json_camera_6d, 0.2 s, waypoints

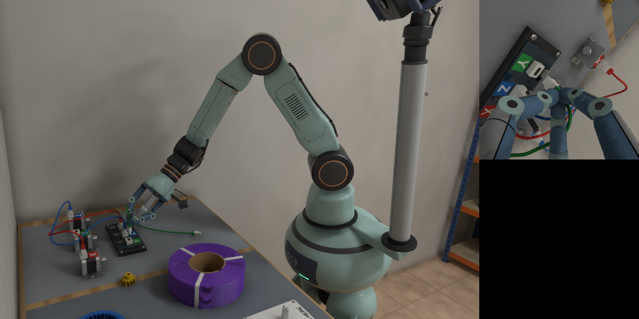R -296 166 1002, -59 76 -26, -45 -58 -68, 0, tips 0 -8 146, 6 2 148, -6 2 148. Base. Camera 552, 6 -96 -29
{"arm": {"position": [-0.296, 0.166, 1.002], "rotation": [0.671, 0.282, -0.686, -0.448, -0.583, -0.678], "gripper": 0.000, "thumb": [0.000, -0.008, 0.146], "index": [0.006, 0.002, 0.148], "middle": [-0.006, 0.002, 0.148]}, "base": [0.000, 0.000, 0.000]}

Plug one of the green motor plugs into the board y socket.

{"arm": {"position": [-0.297, 0.176, 1.006], "rotation": [0.641, 0.301, -0.706, -0.445, -0.603, -0.662], "gripper": 0.000, "thumb": [0.000, -0.002, 0.143], "index": [-0.005, -0.002, 0.141], "middle": [0.005, -0.003, 0.141]}, "base": [0.000, 0.000, 0.000]}
